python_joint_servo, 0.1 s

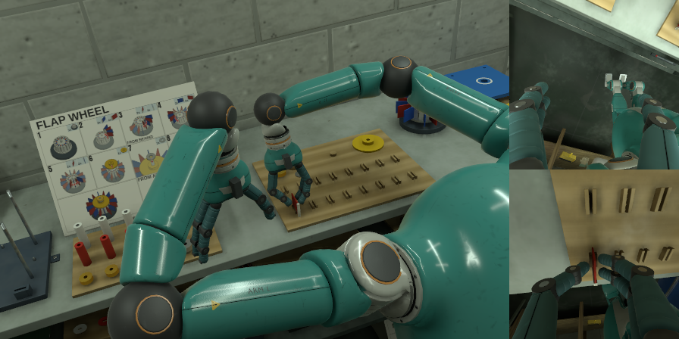R joints 131 28 -86 72 -64 91 -1, 480 69 45, -19 -3 -98, -30 -95 9, 12, tips 0 -15 145, 12 14 146, -12 13 147. L joints 149 109 -79 127 -51 111 -32, 311 319 208, 0 0 -100, 0 -100 0, 126, tips 0 75 145, 12 -74 147, -12 -74 147. Torso joints 366. Base. Camera -270 594 777, 71 -41 -57, -57 -81 -13
right.servo_j([2.293, 0.484, -1.499, 1.261, -1.111, 1.591, -0.009])
right.gripper.move(0.012)
right.move_thumb(0.000, -0.015, 0.145)
right.move_index(0.012, 0.014, 0.146)
right.move_middle(-0.012, 0.013, 0.147)
left.servo_j([2.609, 1.899, -1.371, 2.224, -0.884, 1.944, -0.565])
left.gripper.move(0.126)
left.move_thumb(0.000, 0.075, 0.145)
left.move_index(0.012, -0.074, 0.147)
left.move_middle(-0.012, -0.074, 0.147)
torso.move(0.366)
base.move(0.000, 0.000, 0.000)

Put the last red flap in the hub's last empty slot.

right.gripper.move(0.004)
right.move_thumb(0.000, -0.011, 0.145)
right.move_index(0.012, 0.009, 0.146)
right.move_middle(-0.012, 0.007, 0.147)
